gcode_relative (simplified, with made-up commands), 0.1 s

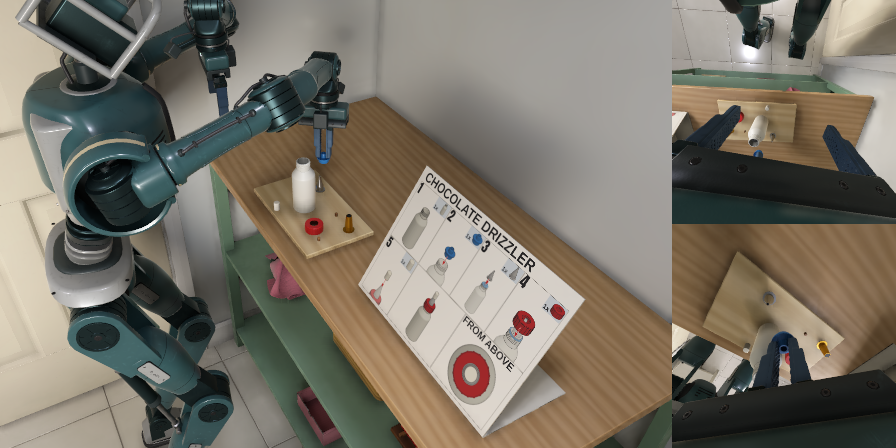R 503 54 150, -5 -11 -99, 87 -49 1, 14. L 275 88 309, 0 0 -100, 0 100 0, 110. Base. Camera 103 -1169 965, 26 73 -63, 94 -33 0

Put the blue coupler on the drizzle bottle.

T1 G91 G1 X-12.3 Y-4.3 Z13.6 A0.0 B0.0 C0.0 S9.7
